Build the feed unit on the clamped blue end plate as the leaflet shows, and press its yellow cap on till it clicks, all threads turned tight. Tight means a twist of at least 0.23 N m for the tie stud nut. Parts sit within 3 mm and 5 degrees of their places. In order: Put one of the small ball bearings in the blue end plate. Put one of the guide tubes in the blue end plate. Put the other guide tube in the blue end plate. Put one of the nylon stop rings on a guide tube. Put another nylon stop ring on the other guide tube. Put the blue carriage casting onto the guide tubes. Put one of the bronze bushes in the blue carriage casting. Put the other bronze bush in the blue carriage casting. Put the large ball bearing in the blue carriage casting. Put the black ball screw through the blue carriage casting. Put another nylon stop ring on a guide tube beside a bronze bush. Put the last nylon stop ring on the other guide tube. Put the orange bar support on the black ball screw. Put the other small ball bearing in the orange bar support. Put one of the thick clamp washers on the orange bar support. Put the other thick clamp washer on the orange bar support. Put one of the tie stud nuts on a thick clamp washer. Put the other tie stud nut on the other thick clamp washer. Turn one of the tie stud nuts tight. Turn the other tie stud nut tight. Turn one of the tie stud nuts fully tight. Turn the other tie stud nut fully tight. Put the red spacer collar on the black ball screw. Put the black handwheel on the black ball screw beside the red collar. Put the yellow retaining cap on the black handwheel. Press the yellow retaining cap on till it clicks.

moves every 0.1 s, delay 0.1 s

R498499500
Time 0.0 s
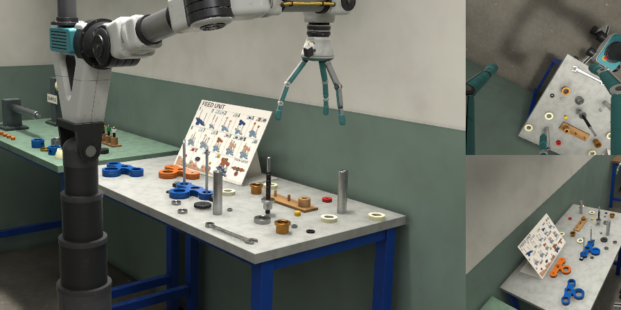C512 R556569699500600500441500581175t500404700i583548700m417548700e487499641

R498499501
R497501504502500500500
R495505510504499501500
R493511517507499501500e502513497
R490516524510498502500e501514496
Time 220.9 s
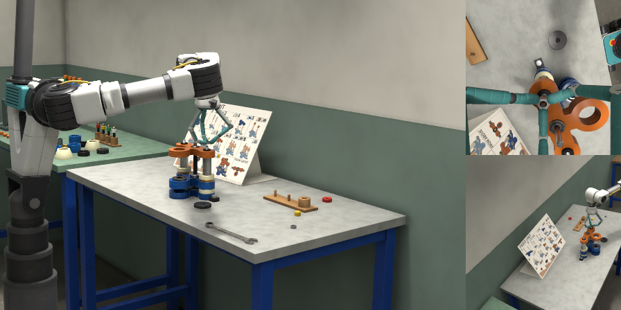C512 R481621833500600500403500523014t500487666i511506666m488507666e480550741

R498505500
hold
hold
R499499500i497498498
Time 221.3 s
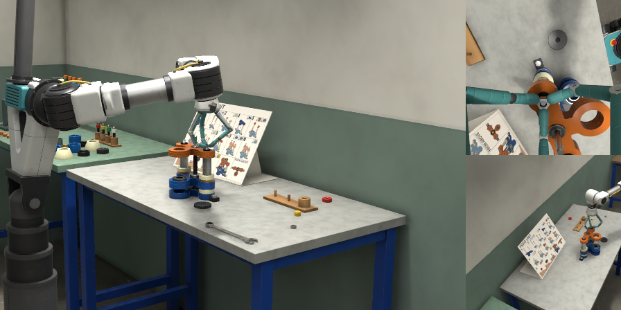C512 R481623833500600500403500523014t500487666i511506666m489507667e480552741

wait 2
R499499500500512500500m503498498
R498499500500525500500e500498500
R498499500500543500500
R498499500500555500500e499493499
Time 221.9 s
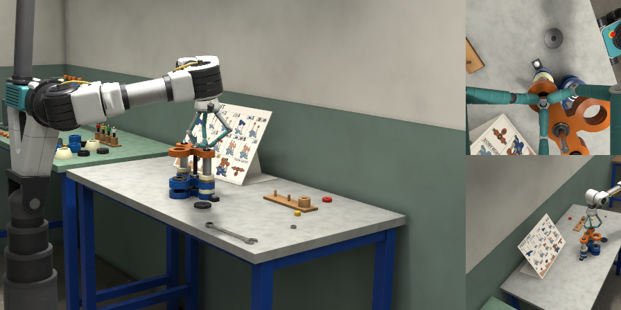C512 R481623833500600500408500539013t500487666i511506666m489507666e480551741

R499498500500564500500
R499499500500567500500e498492500
R499499500500569500500
R499499500500565500500e498491499
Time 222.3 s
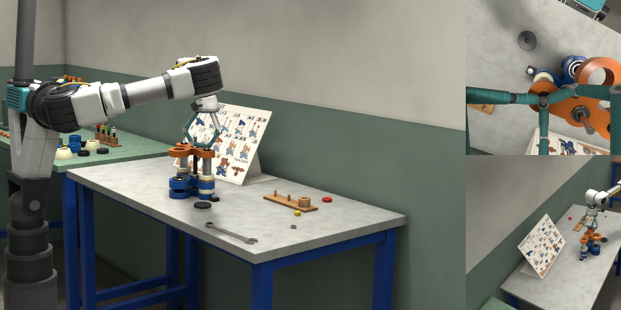C512 R481623833500600500456500590014t500487666i512506666m489507666e480549741

R498499500500547500500
Ri496499498
R499499500500509500500
hold
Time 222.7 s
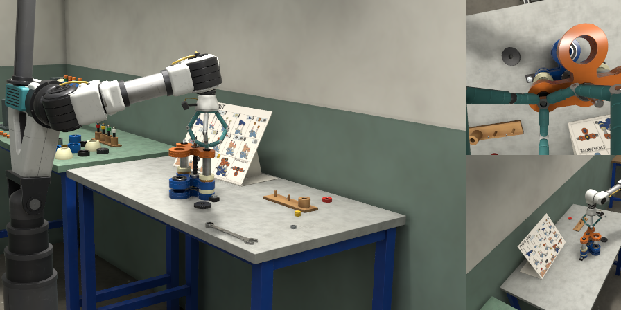C512 R481623833500600500505500600014t500487666i512506666m489507666e479546742

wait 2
Rt500501500i498499499m501499499
R498500500t500499500i499500500m501500500
R498499500i501500500m499500500
R499497500t500498500i501501500m498501500
R501488498t500498500i502501500m498501500
R504478493t500497500i503502500m497501500
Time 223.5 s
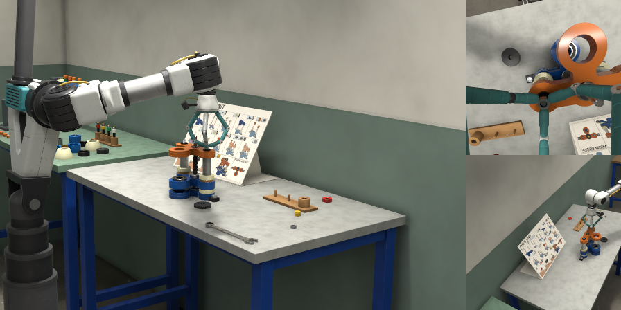C512 R481623833500600500506500600017t500485666i513507667m487508666e479546742

R514475482t500495500i505503500m495502500
R524480469500501500500t500496501m496502501
R533496460t500497501i503502501m497501501e504504463
R538510455500502500500i501501501e504510458
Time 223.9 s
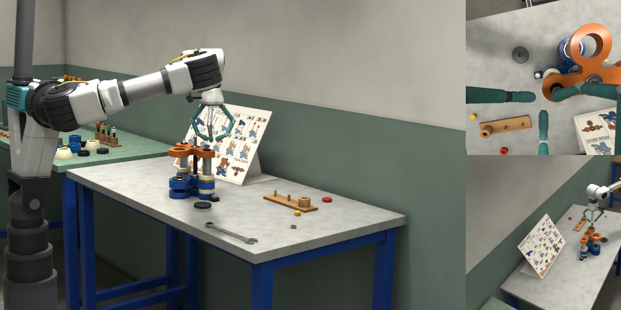C512 R487616827500600500507500600028t500480667i518510667m483510667e479544737

R539521453e505514458
R539526453e503517461
R538528453500501500500
R538528454
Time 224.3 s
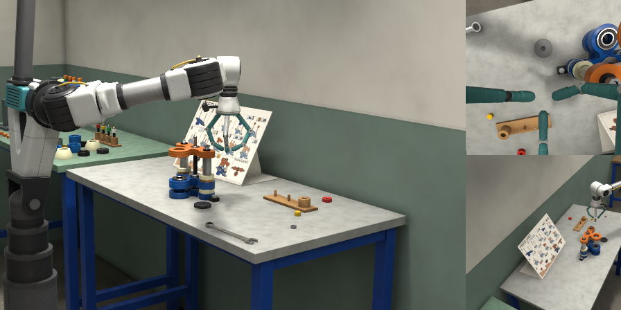C512 R500623811500600500508500600029t500479667i519511668m482510667e480548723

R538528453500502499500
R539528453
R539528453499502499500e497516471
R538528454e497514476
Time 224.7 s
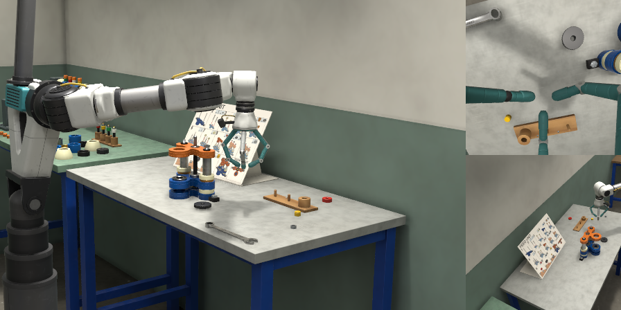C512 R514633796500600501510499599029t500479667i519511668m482510667e481555711

R538528454e497514479
R538528454500501500500e497516480
R539528453500502500500e497517482
R539527453e497515485
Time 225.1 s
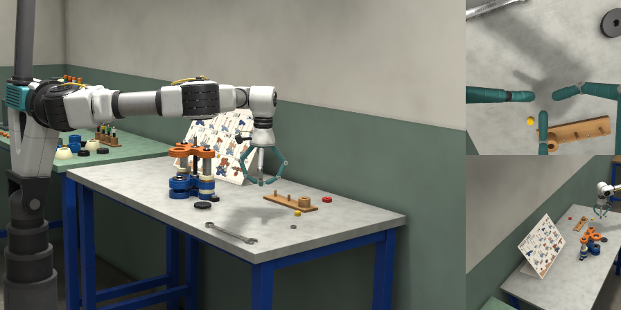C512 R527643780499600500511500599029t500479667i519511668m482510667e479559703

R539527454500502499500e498515489
R538527454e498512492
R535527456
R532525461500501499500
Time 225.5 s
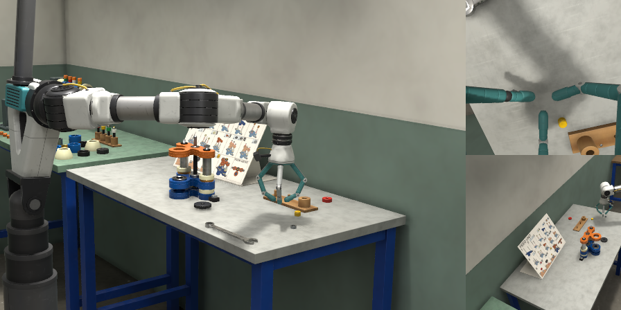C512 R541653765499600500513500599029t500479667i519511668m482510667e478564698

R524520470
R516515480
R507508490
R502503496
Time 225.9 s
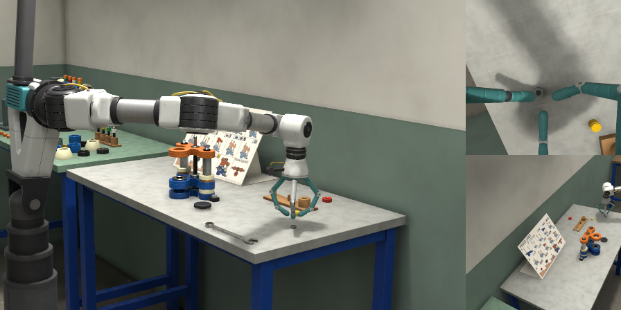C512 R549660755499600501514499599029t500479667i519511668m482510667e478567697

hold
hold
hold
R498502499499494500500
R498505497499488500500
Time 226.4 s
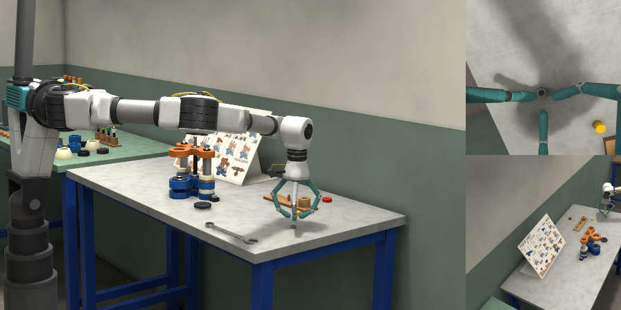C512 R550661754500600500514500599029t500479667i519511668m482510667e478568697

R497509496500481500500
R498510496500478499500
R497511497500476499500
R498511499500476499500
